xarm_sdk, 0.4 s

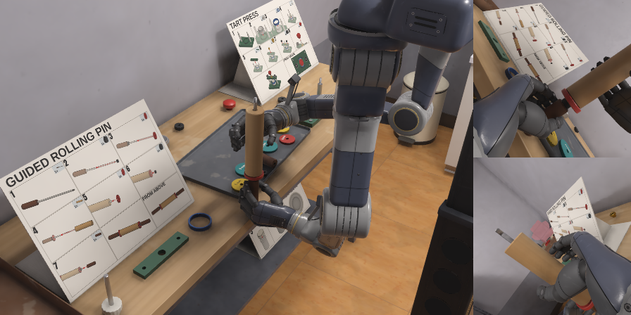R 391 96 206, -56 83 -2, 83 56 7, 63, tips 15 8 125, 21 86 126, 4 85 126, -13 85 121, -28 88 109. L 387 100 66, 88 -45 14, -44 -89 -11, 20, tips 16 -28 124, 22 -64 126, 4 -62 125, -12 -61 121, -28 -59 108. Base. Camera -273 969 904, 52 -64 -57, -77 -64 0
right.set_servo_cartesian([390.5, 95.8, 205.7, 104.9, -85.6, -160.9])
right.set_gripper_position(555)
right.move_thumb(14.7, 7.5, 124.6)
right.move_index(21.3, 85.6, 125.9)
right.move_middle(4.1, 84.8, 125.8)
right.move_ring(-12.8, 85.5, 121.3)
right.move_little(-27.7, 88.4, 109.5)
left.set_servo_cartesian([387.0, 99.5, 66.5, -38.2, -79.9, -168.4])
left.set_gripper_position(178)
left.move_thumb(15.8, -28.0, 124.5)
left.move_index(22.4, -63.8, 125.9)
left.move_middle(4.5, -62.4, 124.9)
left.move_ring(-11.5, -61.1, 121.4)
left.move_little(-27.6, -59.1, 108.5)
base.move(0.0, 0.0, 0.0)

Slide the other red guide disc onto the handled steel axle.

right.set_servo_cartesian([401.0, 79.5, 204.3, 104.8, -85.7, -161.3])
right.set_gripper_position(550)
right.move_thumb(14.8, 8.6, 124.6)
right.move_index(21.2, 85.8, 125.9)
right.move_middle(4.1, 85.1, 125.8)
right.move_ring(-12.7, 85.7, 121.3)
right.move_little(-27.7, 90.4, 108.5)
left.set_servo_cartesian([386.6, 101.1, 62.3, -41.1, -80.4, -165.6])
left.set_gripper_position(46)
left.move_thumb(12.8, -59.0, 112.5)
left.move_index(20.4, -43.9, 118.8)
left.move_middle(4.4, -55.4, 121.8)
left.move_ring(-11.3, -56.9, 120.0)
left.move_little(-27.7, -57.9, 108.3)
base.move(0.1, 0.0, 0.0)
